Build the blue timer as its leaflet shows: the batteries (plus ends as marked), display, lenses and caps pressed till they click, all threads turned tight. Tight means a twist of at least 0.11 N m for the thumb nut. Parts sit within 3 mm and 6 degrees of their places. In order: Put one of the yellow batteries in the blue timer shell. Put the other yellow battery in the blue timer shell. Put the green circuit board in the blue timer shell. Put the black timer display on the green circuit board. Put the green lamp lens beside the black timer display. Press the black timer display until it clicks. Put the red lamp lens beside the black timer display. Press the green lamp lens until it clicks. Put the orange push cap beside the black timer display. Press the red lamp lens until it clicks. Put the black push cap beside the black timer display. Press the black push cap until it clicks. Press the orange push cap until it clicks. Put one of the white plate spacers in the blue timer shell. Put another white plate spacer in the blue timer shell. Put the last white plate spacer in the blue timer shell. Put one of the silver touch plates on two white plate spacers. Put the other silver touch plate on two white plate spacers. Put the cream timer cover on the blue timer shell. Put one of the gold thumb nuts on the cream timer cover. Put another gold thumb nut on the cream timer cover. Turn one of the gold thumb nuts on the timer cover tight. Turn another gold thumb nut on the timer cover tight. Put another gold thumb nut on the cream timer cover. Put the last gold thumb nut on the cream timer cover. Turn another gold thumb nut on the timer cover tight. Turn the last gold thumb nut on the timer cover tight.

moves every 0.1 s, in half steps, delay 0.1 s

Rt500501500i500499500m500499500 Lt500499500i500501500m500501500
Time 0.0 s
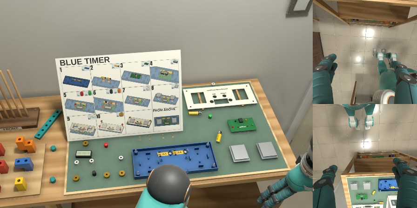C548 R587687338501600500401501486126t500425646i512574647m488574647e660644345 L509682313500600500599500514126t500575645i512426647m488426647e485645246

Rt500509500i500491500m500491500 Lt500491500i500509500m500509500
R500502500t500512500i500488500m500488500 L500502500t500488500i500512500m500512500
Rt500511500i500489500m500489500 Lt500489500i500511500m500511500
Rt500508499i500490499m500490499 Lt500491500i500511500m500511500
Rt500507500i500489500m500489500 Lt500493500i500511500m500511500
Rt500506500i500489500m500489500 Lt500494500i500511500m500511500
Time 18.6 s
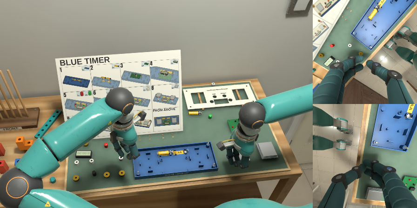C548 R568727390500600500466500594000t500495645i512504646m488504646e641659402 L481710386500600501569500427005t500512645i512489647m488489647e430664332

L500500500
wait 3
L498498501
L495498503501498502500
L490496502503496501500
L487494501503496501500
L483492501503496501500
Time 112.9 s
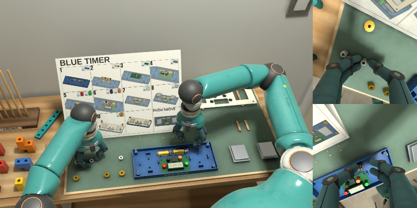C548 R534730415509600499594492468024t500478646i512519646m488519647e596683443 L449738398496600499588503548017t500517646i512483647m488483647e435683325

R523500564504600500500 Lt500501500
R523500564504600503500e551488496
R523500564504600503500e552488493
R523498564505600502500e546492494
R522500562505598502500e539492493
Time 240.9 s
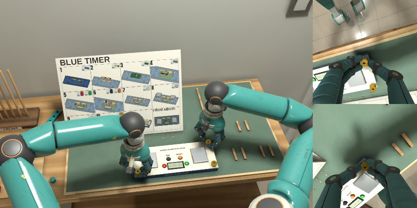C548 R550734415503600497576496435011t500483646i512512647m488511648e619687395 L488732385502600500404502527010t500515646i512487647m488488647e420664354

R501500502500612500500e505488496 L501500502500610500500
R503500501500614500500i500493497m500491496 L503500501500614500500i500509497m500508497
R502498499500614500500t500512496i500491497m500490496 L503500501500614500500t500487495i500510496m500509497
R504498498500614500500t500513495i500490496m500489496 L503500501500612500500t500486494i500511496m500510496e506514508
R504500498500616500500t500512495i500492496m500490496 L502500499502612499500i500511495
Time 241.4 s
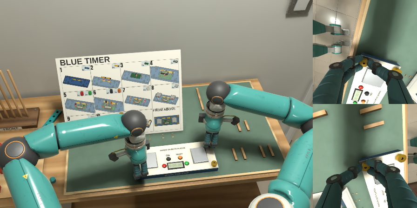C548 R550734415500600497483497402008t500486645i512511647m488512647e620685394 L489732385500600498473502596008t500513645i512488647m488488647e421670356

R502500499500616500500t500513495i500491496m500489496e507488492 L504500498502614499500i500512495m500511495
R502500499500614500500t500514494i500490496m500488495 L502500499501614502500t500486494
R501500497500614500500i500489496 L502500499500612500500
R501500497500614500500t500512494i500490496 L501500497500612500500e504510505
R501498497500616500500t500514494i500489496 L501500497500614500500t500487494i500510496m500509496
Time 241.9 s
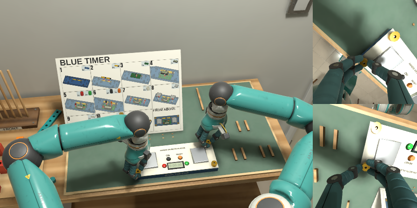C548 R550734414498600499405498469008t500487645i512511647m488512647e622683393 L489732385497600499571503570008t500513645i512488647m488488646e422674358

R501498497500616500500 L501500497500614500500t500490496i500508497m500507498
R499500498500614500500m500487495e501488497 L501500497500612500500t500488495i500509496m500508497
R499500498500614500500 L499500498500612500500t500487494i500510496m500509496
R499498498500616500500t500512495i500490496m500488495 L499500498500614500500t500486494i500511496m500510496e495506498
R499500498498616501500t500511496i500491497m500490496 L499500498500614500500m500511496
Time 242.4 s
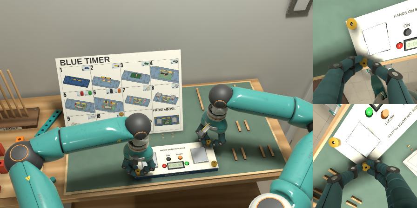C548 R550734414499600502429498570008t500487645i512511647m488512647e622681392 L489733385496600501596504471008t500513645i512488647m488488646e421678358

R497500499498614501500t500510496i500492497 L497500499500612500500
R497500499499614498500t500512495i500491496m500489495 L496500497500612500500i500512495
R498500501499614498500t500513494i500490496m500488495 L497500499500614500500
R498498501500616500500t500514494i500489496 L497500499500614500500
R498498501500616500500m500488495e495492503 L497500499500614500500e495508498
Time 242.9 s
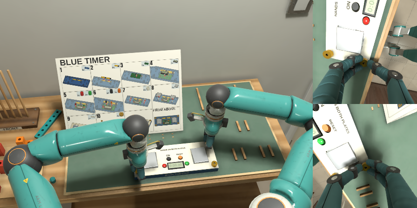C548 R550734414502600501529498596008t500486645i512511647m488512647e621681393 L489733384498600503520504402008t500513645i512488647m488489647e419681358

R498500501500614500500t500513494i500491496m500489495 L498500501500614500500
R498498501502610499500t500511496i500492497m500490496 L498500501500608500500
R498498501500590500500 L498500501500588500500
R498500501500566500500t500510496i500493497m500491496 L500500500500564500500t500488495i500510496m500509496
R498500501500536500500 L500500500500536500500t500490496i500508497m500507497
